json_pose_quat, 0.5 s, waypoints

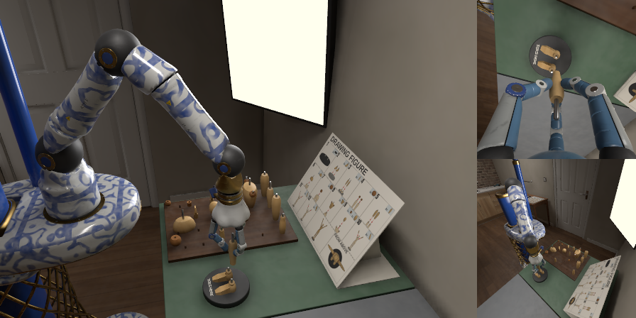R 461 -204 156, 0 0 -100, 98 -21 0, 19, tips 0 -16 146, 14 8 146, -18 10 146. Base. Camera 332 -933 828, 18 85 -49, 98 -21 -2
{"arm": {"position": [0.461, -0.204, 0.156], "rotation": [0.002, 0.777, 0.630, 0.002], "gripper": 0.019, "thumb": [0.000, -0.016, 0.146], "index": [0.014, 0.008, 0.146], "middle": [-0.018, 0.010, 0.146]}, "base": [0.000, 0.000, 0.000]}

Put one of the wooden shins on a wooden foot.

{"arm": {"position": [0.451, -0.218, 0.147], "rotation": [0.001, 0.777, 0.630, -0.001], "gripper": 0.004, "thumb": [0.000, -0.006, 0.142], "index": [0.002, 0.002, 0.139], "middle": [-0.006, 0.003, 0.140]}}
